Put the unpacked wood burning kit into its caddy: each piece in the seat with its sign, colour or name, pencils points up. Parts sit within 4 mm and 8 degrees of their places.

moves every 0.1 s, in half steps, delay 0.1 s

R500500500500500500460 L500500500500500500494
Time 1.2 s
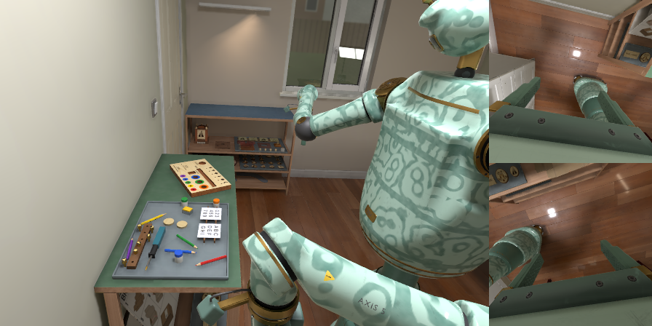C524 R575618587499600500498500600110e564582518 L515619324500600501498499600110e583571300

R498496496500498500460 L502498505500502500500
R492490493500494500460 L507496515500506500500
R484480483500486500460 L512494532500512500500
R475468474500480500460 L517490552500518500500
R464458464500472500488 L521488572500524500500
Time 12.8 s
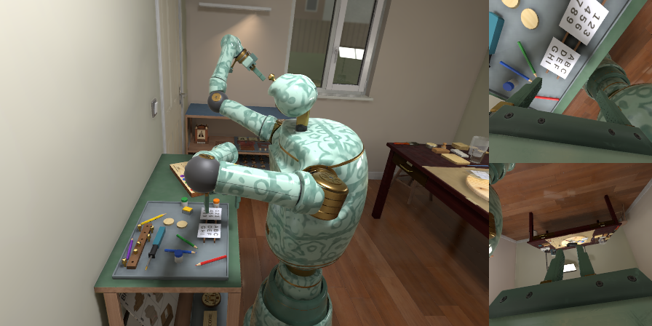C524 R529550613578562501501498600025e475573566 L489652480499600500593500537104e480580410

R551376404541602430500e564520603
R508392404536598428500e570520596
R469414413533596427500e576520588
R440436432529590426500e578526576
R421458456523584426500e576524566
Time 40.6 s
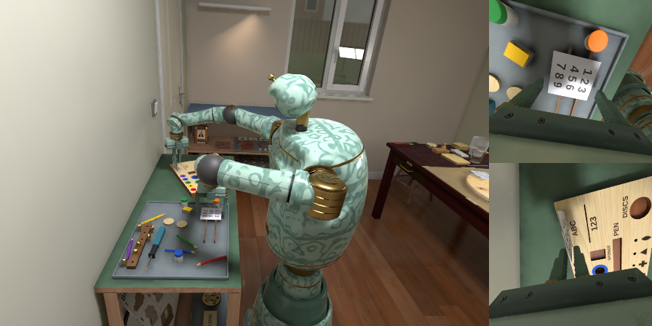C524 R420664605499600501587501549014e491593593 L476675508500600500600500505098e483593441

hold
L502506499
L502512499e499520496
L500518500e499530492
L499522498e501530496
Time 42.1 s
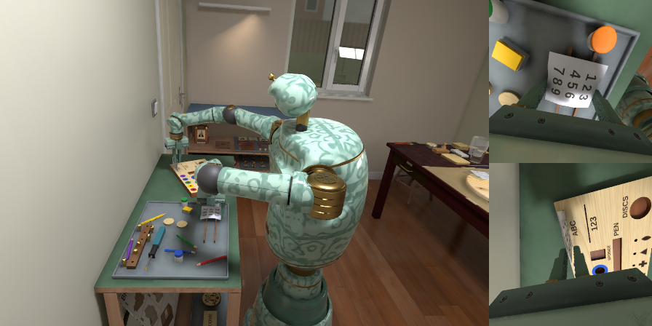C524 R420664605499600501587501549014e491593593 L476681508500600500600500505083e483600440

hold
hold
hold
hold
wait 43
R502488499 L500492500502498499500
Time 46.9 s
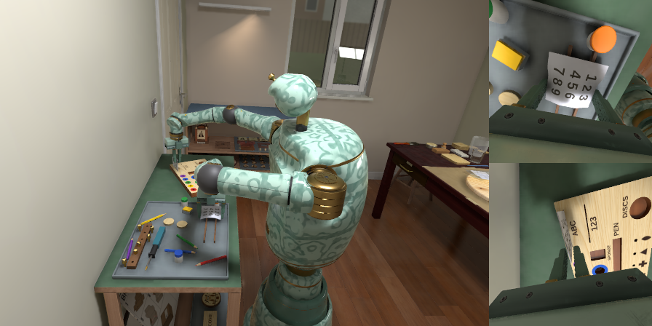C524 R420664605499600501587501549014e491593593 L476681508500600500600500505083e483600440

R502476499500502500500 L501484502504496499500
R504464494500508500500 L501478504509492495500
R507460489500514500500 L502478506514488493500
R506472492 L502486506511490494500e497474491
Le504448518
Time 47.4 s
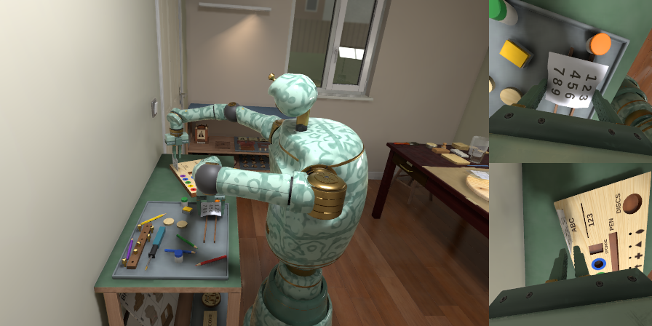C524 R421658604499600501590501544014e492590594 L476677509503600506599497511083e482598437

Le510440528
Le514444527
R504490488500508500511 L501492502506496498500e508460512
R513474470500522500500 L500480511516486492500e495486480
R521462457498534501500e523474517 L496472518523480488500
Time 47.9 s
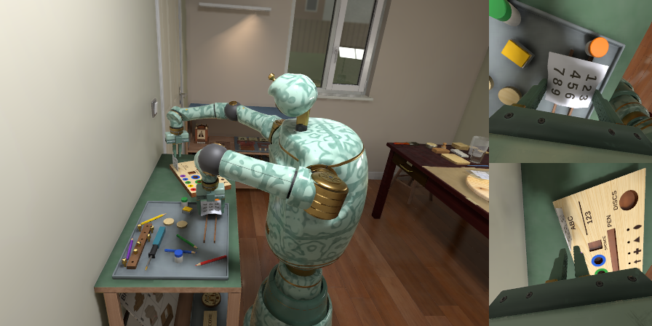C524 R422656603499600501591501541023e493589595 L476676510504599509599495514083e484585442

R523458451498538501500 L495470523524478485500
R523460451500536500500 L496470525524476485500
R523462452500536500500 L494472525525476487500
R524464449498538501500 L492474526525476487500
R524464449498538501500 L493472528525476487500
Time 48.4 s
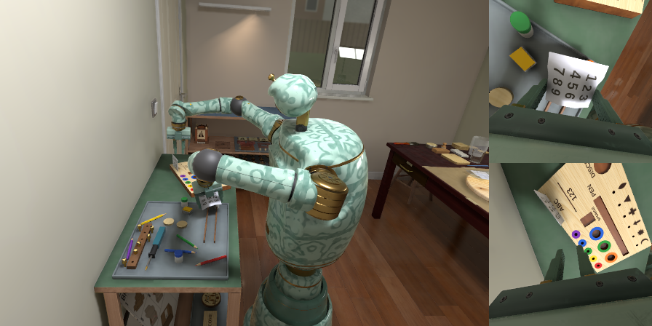C524 R427645590499600501600501509025e499583599 L475668516512594533592477531083e481586433

R522462450499538498500 L493472528525476487500
R522462450499536498500 L491474529527476486500
R522464450498536501500 L490474527527476486500
R524464449498538501500 L490474527525478487500
R525462451498538501500 L489474529524478485500
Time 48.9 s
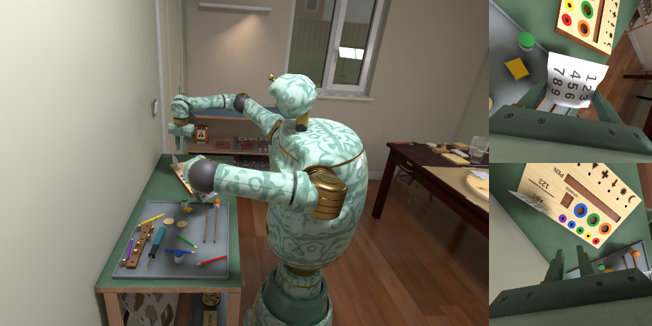C524 R434634575499600501595501470025e502579600 L472660525513579560577454544083e479592425

R524462449498536501500 L489474529524476485500
R524464449499536498500 L488472527525476487500
R522464450499538498500 L488472527527476486500
R522464450498538501500 L488472527527476486500
R524462449498536501500 L488472527525476487500
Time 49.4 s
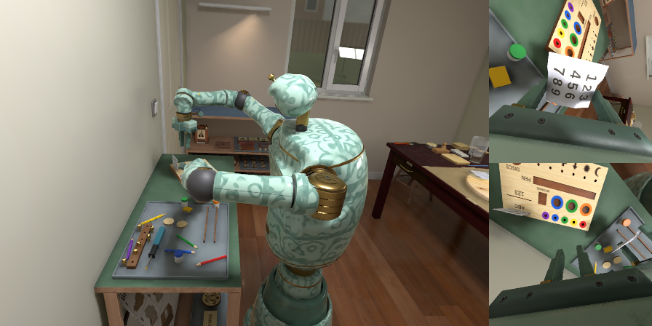C524 R440625562499600501581501441025e501576599 L469654532508563577561436546083e479595422

R525464451497536499500 L488474526525476487500
R523464451499536498500 L488472526525476487500
R521468457500532500500 L488472526525476487500
R517474464498526501500e493480487 L488472526525476487500
R514480474498520501500e497484491 L487472524525476487500e503488520
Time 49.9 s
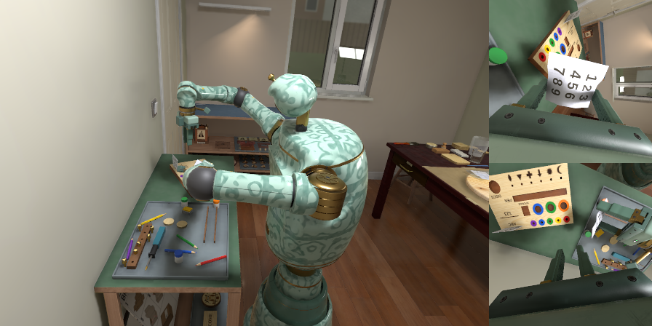C524 R446616549499600500556501417025e499572596 L465646539495543590541418541083e479594424

R509486482500512500500 L485472524525476487500e503496520
R505492490500506500500 L485474522525476487500e504498522
L485472522525476487500e504502524
L487472524525476487500e504508524
R500500500 L487474524525476487500e505512526
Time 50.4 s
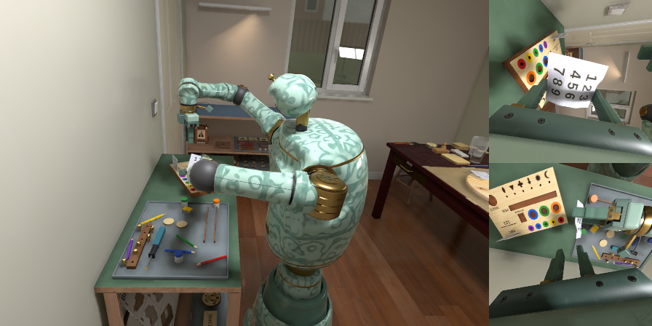C524 R448612545499600500547500412025e499570595 L461639546478522595521406527083e480592430

L486474522525476487500e505516526
L486472520525478487500e505524521
L487476517523480488500e505536515
L490480514518482491500e505538513
L493486509513486493500
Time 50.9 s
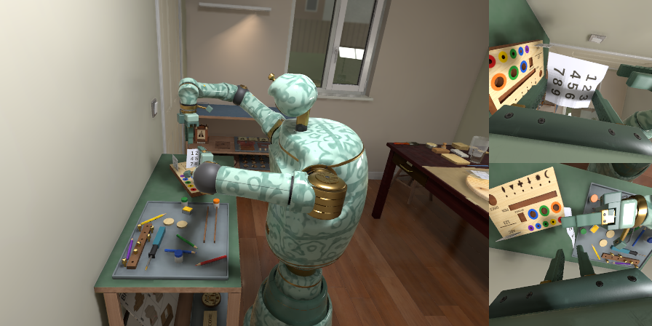C524 R448613545499600500547500412025e499570595 L457632552460505591504400507083e482598436

L494490506509492495500
R502498499 L498494505506496498500
L503498501
hold
hold
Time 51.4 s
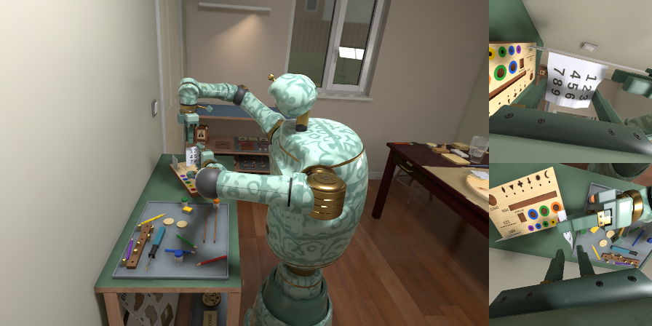C524 R448613545499600500547500412025e498570595 L456630554453500588500400500083e482602438

hold
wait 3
R502506499
R502514499
R502522499498502501500
R501526497
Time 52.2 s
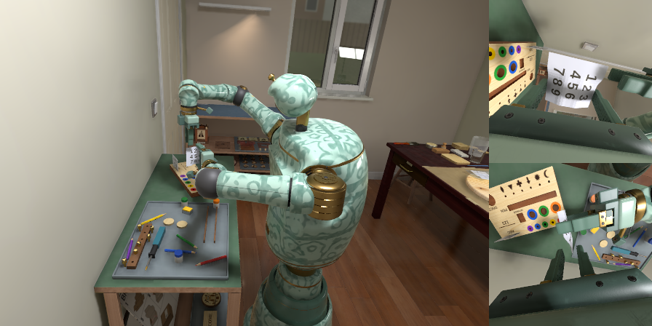C524 R448616545499600499547500412025e499572595 L456630554453500588500400500083e482602438

R501528497
R502526499
R502526499
R502524499
R502518499
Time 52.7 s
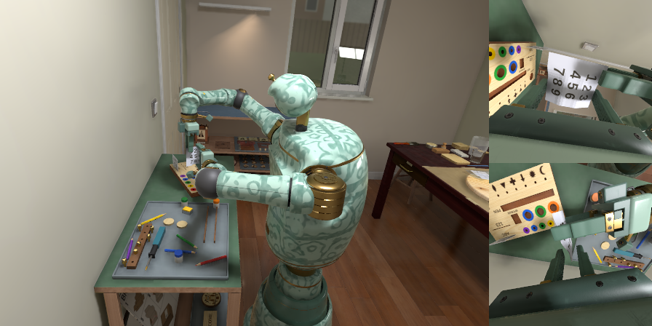C524 R448623545499600499546500411025e498575596 L456630554453500588500400500083e482602438

R500510500
R500504500
hold
hold
R502498499498500501476
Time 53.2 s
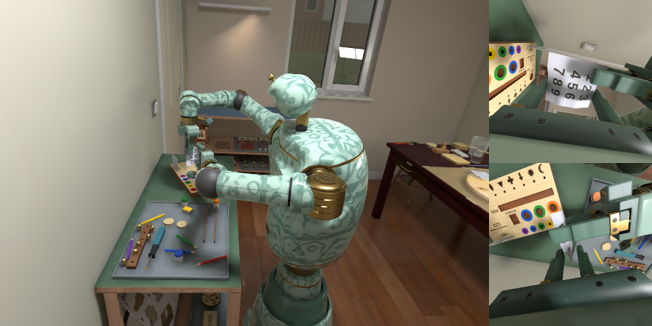C524 R448625545499600499546500411025e498576596 L456630554453500588500400500083e482602438

hold
hold
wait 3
L500498500500500500515
hold
hold
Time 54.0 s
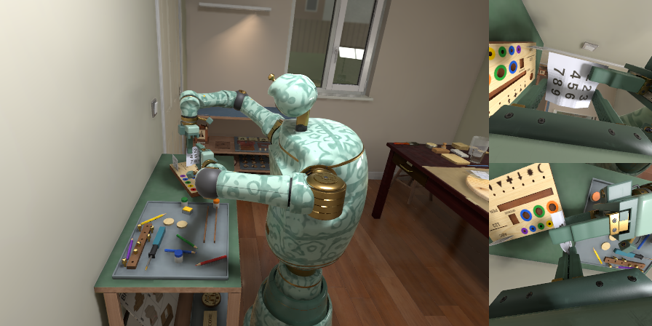C524 R448625545499600498546499411000e498576597 L456630554453500588500400500092e482602438

hold
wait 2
R501500502500498500500 L504500494
R498504507502494499500 L509500484
R495508517502488499500 L514498474
R495512527500480500500 L520498465
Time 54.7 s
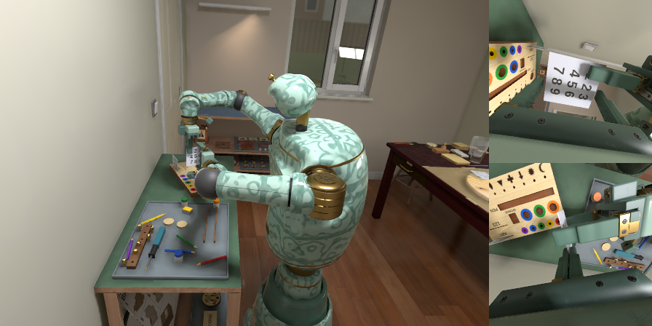C524 R447625545499600499548499412000e498576597 L457630552453500588500400500098e482601436

R492516539500474500500 L524498453498500501500
R490520548500470500500 L527498439494504502500
R486522551500466500500 L523500422487508507507e490460429
R486524551503464501500 L517500405482512509500e494444411
R489524553503464501500 L512498396477514508500e501440400
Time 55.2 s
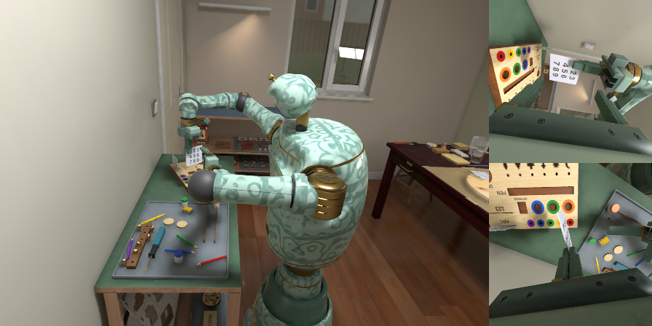C524 R445630556500600498569499428000e502579600 L462630537456503590503400505105e479596423

R487522553500464500500 L511500392477516508500e510442397
R486522551500464500500 L509500393477516508500e520448395
R486524551502464499500 L509500393475516509500e530452394
R489524553502464499500 L508500391476516511500e539462399
R489522553501464502500 L508500391478514510500
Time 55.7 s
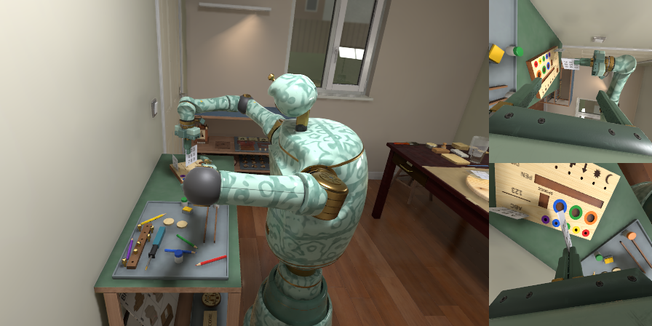C524 R441637571500600499590499455000e506582603 L465630508467520592513404525105e483581395

R487524553501464502500 L508502391477514508500
R486522551502464499500 L508502391475516509500
R486524551502464499500 L508502391475516509500
R486524551502464499500 L507502389475514509500
R487522553503464501500 L507502387475514509500e588552407
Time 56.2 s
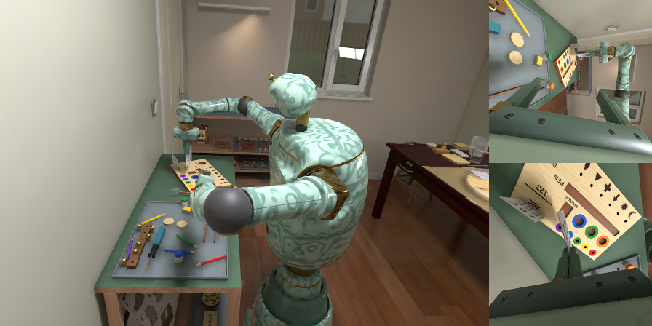C524 R437644586500600499599500489000e507584604 L467630478478537590526413542105e499579366

R488522551501466502500 L507502387475516509500
R488524551500466500500 L507502387475516509500
R487526553502464499500 L505504388475514509500
R486524551503464501500 L507502387475514507500
R488524549501466502500 L507500387475516507500e564496471
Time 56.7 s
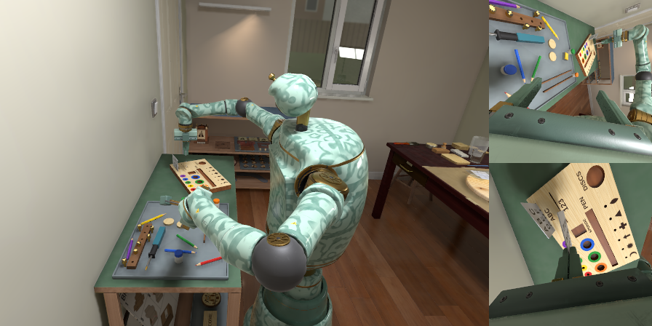C524 R433651600500600499597500522000e505586603 L469631447485555582539427556105e523589346

R491524541500470500500 L506500385475516509500e555494481
R492524531502476499500 L504502386475516509500
R495518521503482501500 L507502387475514509500
R497514510500488500500 L506500390477514508500
R499508504500494500500 L505500401479512505500
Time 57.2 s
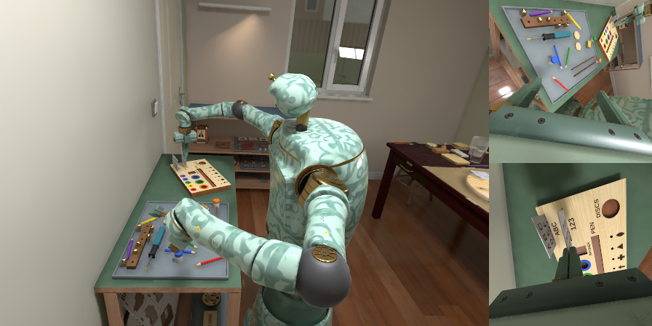C524 R431658610500600500588500547000e501589601 L471631417490570570553444563105e538589340

L504502416480510505500
L501500438485508505500
R502498499 L501498460491506503500
L501498478
L501500491
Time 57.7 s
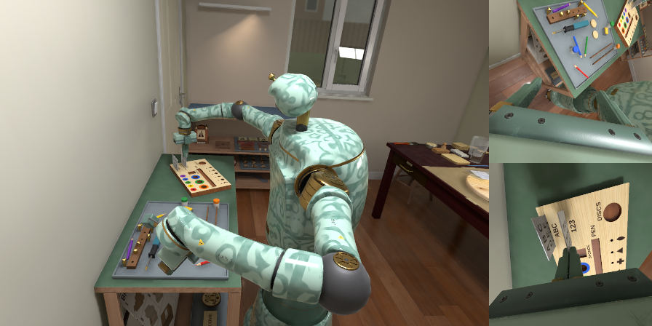C524 R431659611500600500587500549000e500589601 L471631397492579560562456565105e544590339

hold
hold
hold
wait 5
R501504497503498503500
R503510497504498505500
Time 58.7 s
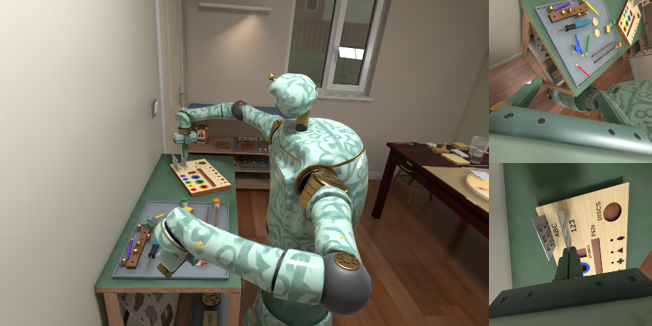C524 R431659611500600500587500549000e501589601 L471631396492580560562457565105e545590339

R503508497503500503500
R502504499
hold
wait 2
R502500499
R502502499
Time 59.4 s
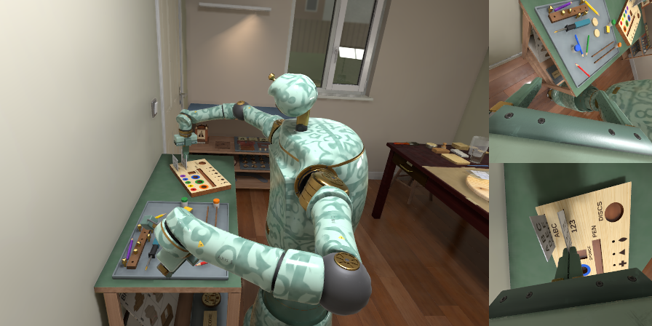C524 R431661610498600502587501549000e502590602 L471631396492580560562457565105e545590339

R502504499
hold
R501502497
R501502497
R502502499497500499500
